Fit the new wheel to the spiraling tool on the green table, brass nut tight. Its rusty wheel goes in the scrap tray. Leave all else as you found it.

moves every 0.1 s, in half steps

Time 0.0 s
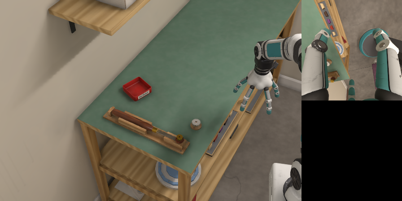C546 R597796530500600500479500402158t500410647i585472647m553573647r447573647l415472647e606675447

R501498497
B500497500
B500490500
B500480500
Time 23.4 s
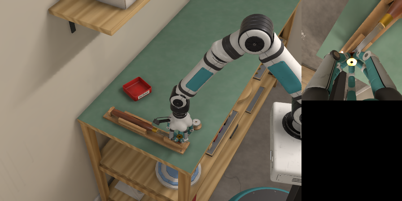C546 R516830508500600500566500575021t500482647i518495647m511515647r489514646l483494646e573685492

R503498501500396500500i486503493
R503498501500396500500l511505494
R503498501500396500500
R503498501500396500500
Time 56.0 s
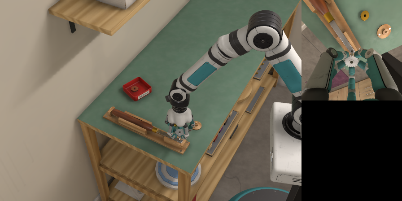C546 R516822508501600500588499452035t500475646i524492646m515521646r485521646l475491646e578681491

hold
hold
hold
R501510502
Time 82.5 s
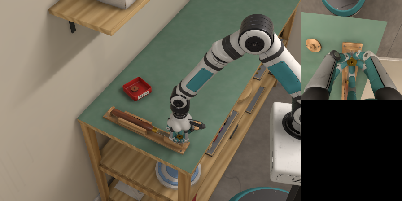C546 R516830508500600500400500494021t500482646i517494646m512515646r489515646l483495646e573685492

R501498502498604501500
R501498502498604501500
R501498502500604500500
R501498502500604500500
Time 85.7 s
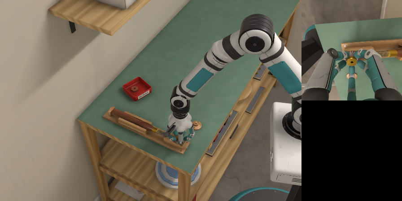C546 R516830508500600501491499600032t500476647i523493647m514519646r486519646l478492647e573685492

R501500502500396500500
R503498501499398498500
R503498501500398500500
R501498502500396500500
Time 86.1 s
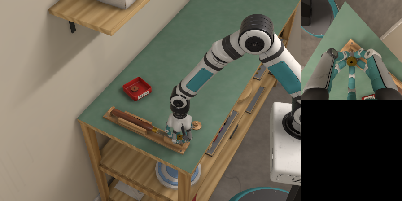C546 R516830508500600500423500564032t500476647i523493647m514519646r486519646l478492647e573685492

R503498501500396500500
R503498501500398500500
R503498501500398500500
R501498502500396500500
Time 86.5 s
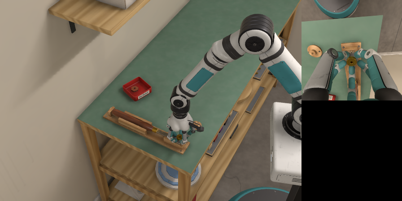C546 R516830508500600500400500491032t500476647i523493647m514519646r486519646l478492647e573685492

R501498502500396500500
R503498501500396500500
R503498501500396500500
R503500501500396500500
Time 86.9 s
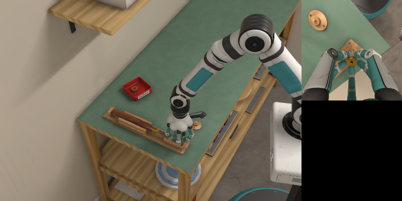C546 R516830508500600500437500423032t500476647i523493647m514519646r486519646l478492647e573685492

R503500501500398500500
R501498502500398500500
R501498502500396500500
R503498501500396500500
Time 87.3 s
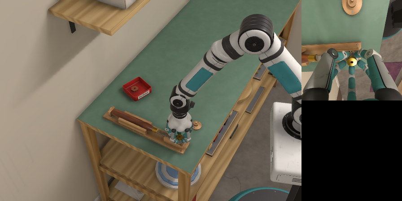C546 R516830508500600500510500401032t500476647i523493647m514519646r486519646l478492647e573685492

R503498501500396500500t500501500i499500500
R503498501500396500500t500505500i495501500m497497500r502497500l504502500
R503498501500398500500r502496500
R501498502498422501500t500506500i495502500m497496500r502496500l505502500
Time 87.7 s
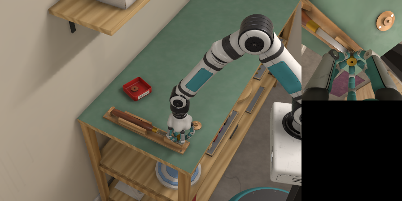C546 R516830508501600500578500437027t500479647i520493647m513517647r487518647l480494647e573685492

R501498502498460501500t500501500i494502500m497496500r503496500l505502500
R503500501500514500500i499500499m497496500r503496500l503501500
R503500501500568500500t500504498i495501497m498497498r503497498l504501498
R503500501500596500500t500508496i491503494m495494495r505494495l509502494
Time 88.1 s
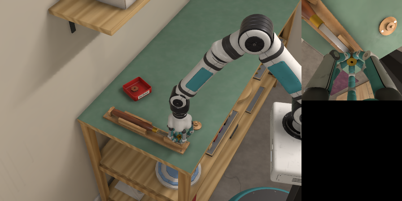C546 R516830508501600500574499432023t500480647i518493647m512515647r489516647l482494648e573685492

R503500501500604500500t500511495i487506493m492491493r506490493l513503493
R503498501500604500500
R503498501500604500500
R503498501500604500500
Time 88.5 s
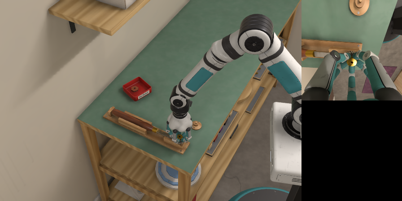C546 R516831508500600500504500400021t500482647i517494646m511515646r489515646l482495646e573685493

R502498499500604500500
R502498499500604500500
R503498501500604500500
R503498501500604500500
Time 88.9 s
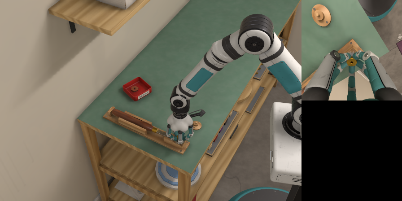C546 R516831508500600500432500427021t500482647i517494646m511515646r489515646l482495646e573685492

R503498501500606500500
R501498502500606500500
R501498502500604500500
R501498502500604500500
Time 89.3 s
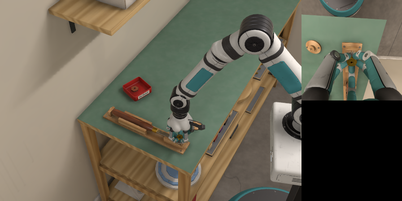C546 R516831508500600500400500498021t500482647i517494646m511515646r489515646l482495646e573685492

R503498501498604501500
R503498501498604501500
R501498502500604500500i489505494r505489494l513502493
R501498502500604500500
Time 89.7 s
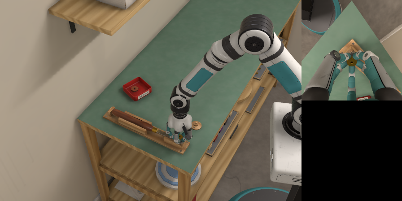C546 R516831508500600500429500570021t500482647i517494646m511515646r489515646l482495646e573685492

R503498501500604500500
R503498501500604500500
R503498501500604500500
R503498501501604502500
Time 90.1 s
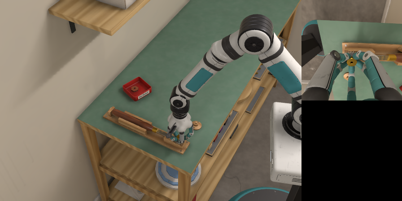C546 R516831508500600500500500600021t500482647i517495646m511515646r489515646l483494646e573685492

R503498501501604502500
R503498501500604500500
R503498501500604500500
R503498501500604500500
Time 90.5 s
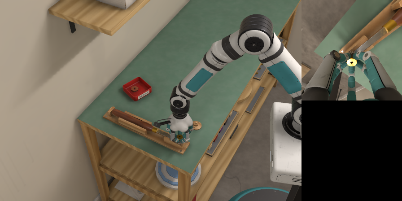C546 R516831508500600500571500571021t500482647i517495646m511515646r489515646l483494646e573685492

R503498501500604500500t500505497i493503496m496494496r504494496l508501496
R503498501500604500500t500501500i499500500m499499500r501499500l501500500
R503498501500592500500t500499500i501500500m500501500r499500500l499500500
R503498501500552500500m500501500r499500500
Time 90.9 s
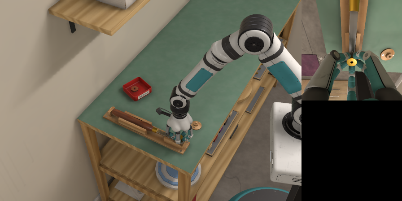C546 R516831508500600500600500503023t500481647i519494647m512516647r489516647l481494647e573685492

R503498501500516500500t500499499i501500499r499500499l499500499
Rm500501499r499501499l499499499
Rt500496500i504499500m502504500r497503500l496498500
Rt500496500r498503500
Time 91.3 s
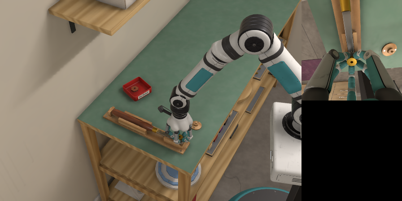C546 R516831508501600500600499496026t500479647i520493646m512517646r487517646l480494646e573685492

R501498502500486500500m502502500l498499500
R501498502500448500500t500499500i501500500l499500500
R503498501500414500500r500501501
R503498501500398500500
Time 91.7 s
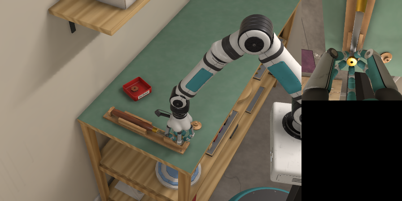C546 R516831508501600500595499531032t500476647i523493647m514519646r486519646l478493646e573685492

R501498502498396501500
R501498502498398501500
R503500501500398500500
R503500501500396500500
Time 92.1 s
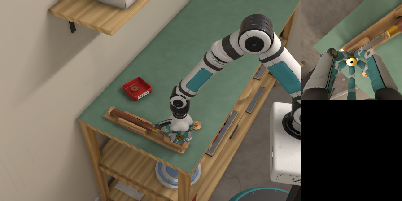C546 R516831508500600500545500589032t500476647i523493647m514519646r486520647l477493646e573685492

R503498501500396500500
R501498502500398500500
R501498502500398500500
R503498501500396500500
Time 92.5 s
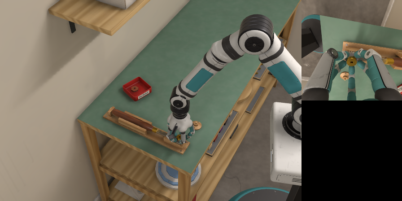C546 R516831508500600500469500595032t500476647i523493647m514519646r486520647l477493646e573685492

R503498501500396500500
R503498501500396500500
R501498502500398500500
R501498502500398500500
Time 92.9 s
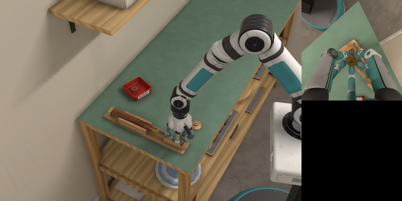C546 R516831508500600500411500545032t500476647i523493647m514519646r486520647l477493646e573685492

R503500501500396500500
R503500501500396500500
R503498501500398500500
R501498502500398500500
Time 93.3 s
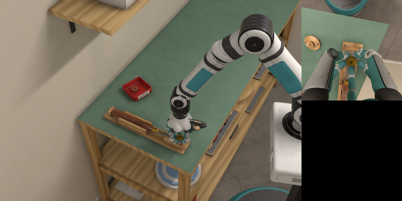C546 R516831508500600500405500468032t500476647i523493647m514519646r486520647l477493646e573685492

R501498502500396500500
R503498501500396500500
R503498501500398500500
R503498501500398500500t500503500i498501500m500499501r502498500l501500501
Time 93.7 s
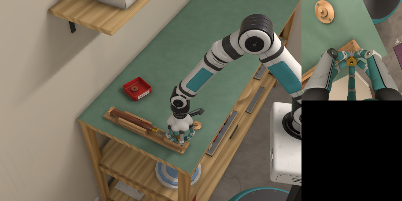C546 R516831508500600500455500410032t500476647i523493647m514519646r486520647l477493646e573685492

R501498502500396500500t500505500i495501500m498497501r503496500l504501501
R501498502500402500500t500505500r503495500l505501500
R503498501500436500500t500505500i495502500m496495500r503495500l506502500
R503498501500480500500t500501499i494502499m496495499r504495499l506502499
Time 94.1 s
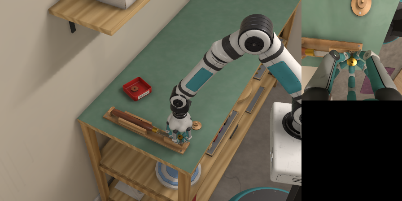C546 R516831508500600500520500402024t500480647i519494647m512517647r488516647l481494647e573685492

R503500501500536500500t500500499i499500499m496495499r501499499l501501499
R503500501500582500500t500505498i495501497m497496497r504495497l506502497
R503500501500600500500t500509497i491504495m494493495r506491495l510503495
R503498501500604500500t500511495i487505493m492490492r509488492l514504492
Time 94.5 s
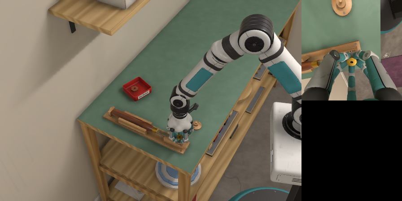C546 R516831508500600500472500404022t500481647i518494647m511515647r489515647l482494647e573685492

R503498501500604500500i487505493m492490493
R503498501500604500500
R503498501500604500500l513503493
R503498501500604500500r508488493
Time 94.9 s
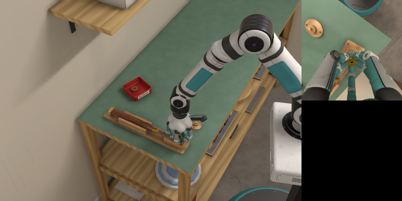C546 R516831508500600500412500452021t500482647i518494647m511515647r489515647l482494647e573685492

R503498501500604500500
R503498501500604500500
R503498501500602500500
R503498501500602500500
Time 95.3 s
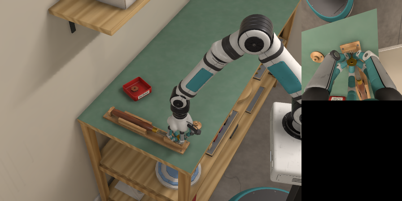C546 R516831508500600500404500528021t500482647i517494647m511515647r489515647l482495647e573685492

R503498501500604500500
R500498500500604500500
R500498500501600502500i489508493m489492493r504485492l514499493
R503498501501586502500i490511494m486494494r502484493l515496494
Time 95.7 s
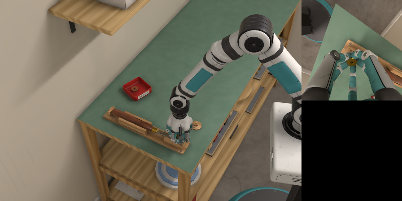C546 R516831508500600501451500587021t500482646i515490646m515512646r492517647l482498646e573685492

R501498502498574501500i492513494m485496494r501483493l516494493
R501498502498570501500
R501498502500570500500i492513494r501483493l515495493
R503498501500570500500
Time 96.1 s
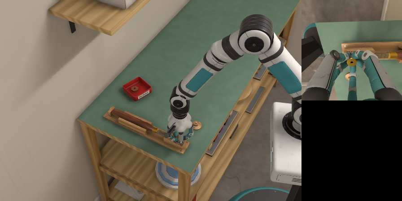C546 R516831508500600500503500600021t500482646i516491646m514512646r492518647l481496647e573685492

R503498501500570500500m485497494r500482492l516495493
R506498501500570500500i493507496l515501493
R503498501500560500500i491507495l515501492
R504500499500534500500m487494494l512506493
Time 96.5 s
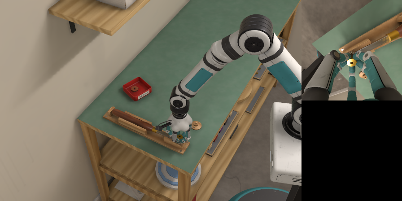C546 R515831508500600500549500587022t500482646i517497646m512514646r490517648l484489646e573685492

hold
R504498499i492502496m488495494l512508493
hold
Rt500505498i495501498m493496497r503490495l507505496
Rt500501500i499501500m499499500r500498500l502500500
Rt500499500i501500500m500501500r499500500l500499500
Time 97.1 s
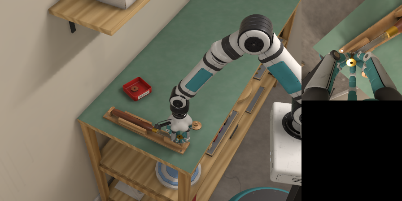C546 R515831508500600500554500584023t500481647i518498647m513514647r491518648l483490647e573685492

Rm500501500r499500500l500499500
R506500501t500499499i501500499m499502499r499500499l499500499
Rm500501499r499500499
Rt500497499i503500499m501503499r497503499l496499499
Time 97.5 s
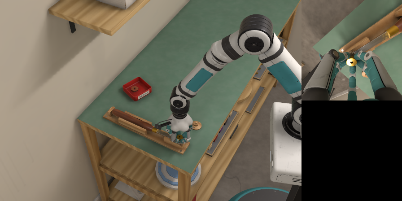C546 R516831508500600500554500584026t500479646i520497646m514516646r490519647l482490646e573685492

Rt500497500m501503500r497503500l497499500
Rt500497500i503500499
Rt500499500i501499500
R501494502t500497500i503497501m501503500r497502500l496501500
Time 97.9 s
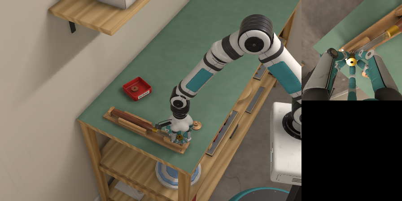C546 R516831508500600500554500584032t500476646i522497645m514518646r487522647l479489646e573685492

R501484502t500494500i506495501m503506500r495503500l493501500
R503466501t500491500i509494501m505508500r494506499l490500500
R504444499t500489500i511494500m507510500r493507499l489499500
R509426499t500489500i511495500m507510500r493509500l488498500
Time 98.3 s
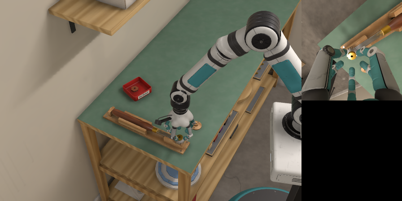C546 R516822508500600500554500584051t500466646i532491646m520527646r481527646l469489646e578681491

R515416497t500489500i511495500m507509500r493509500l489497500
R519418497
R519436497
R515456497
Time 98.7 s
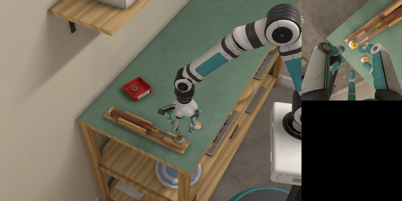C546 R520806507500600500554500584070t500457646i540487646m525534646r475535646l460487646e590674488

R509472499
R507484500
hold
R503498501
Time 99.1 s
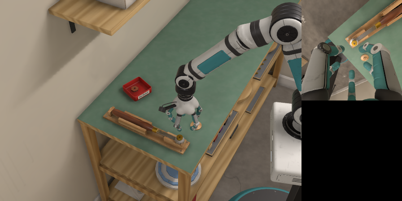C546 R521803507500600500554500584070t500457646i541486646m525534646r475535646l460487646e593672487

hold
hold
hold
hold
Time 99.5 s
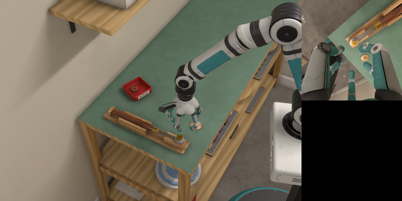C546 R521803507500600500554500584070t500457646i541486646m525534646r475535646l460487646e593672487

hold
hold
hold
hold
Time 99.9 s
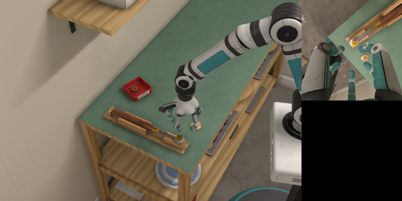C546 R521803507500600500554500584070t500457646i541486646m525534646r475535646l460487646e593672487

done
